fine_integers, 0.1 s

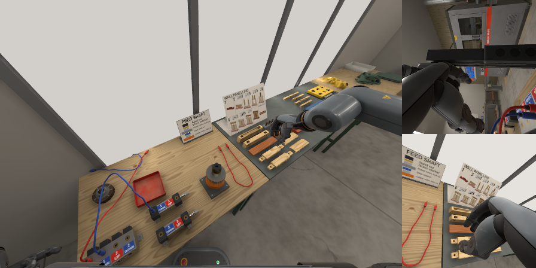R 503 -308 351, 0 0 -100, 100 0 0, 27, tips 17 25 124, 25 68 124, 6 69 125, -15 69 121. L 132 448 192, 35 -82 -45, 72 55 -43, 50, tips 16 -3 123, 28 -95 125, 6 -44 75, -13 -40 67. Base. Camera 131 0 748, 70 0 -71, 0 -100 0
50261,-30791,35096,22191,22202,-40,2741,1681,2466,12380,2548,6842,12440,560,6872,12477,-1456,6909,12115,13183,44815,19175,7146,20854,-10022,5045,1607,-255,12301,2798,-9501,12503,560,-4400,7528,-1313,-4045,6654,0,0,0

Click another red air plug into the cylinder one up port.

50265,-30823,35075,22192,22202,-38,2738,1712,2473,12310,2531,6863,12444,560,6873,12501,-1495,6942,12122,13179,44804,19166,7147,20854,-10021,7021,1723,1215,12204,2893,-10521,12364,560,-4389,7554,-1331,-4001,6625,0,0,0
